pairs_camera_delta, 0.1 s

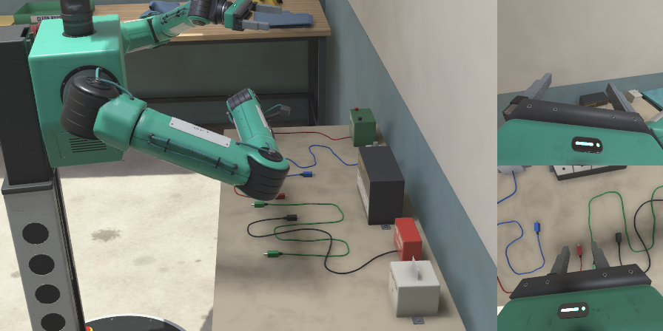R 90 -2 1957, 50 76 41, 5 45 -89, 43. L 63 -411 1956, 95 17 -26, -31 54 -78, 110. Camera 993, -4 -89 -45

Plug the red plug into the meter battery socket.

R: position x=-9 y=+31 z=+23 rotation rx=+0.3 ry=-0.6 rz=+1.2 grip=-10 | L: position x=+0 y=+0 z=+0 rotation rx=+0.1 ry=+0.0 rz=-0.1
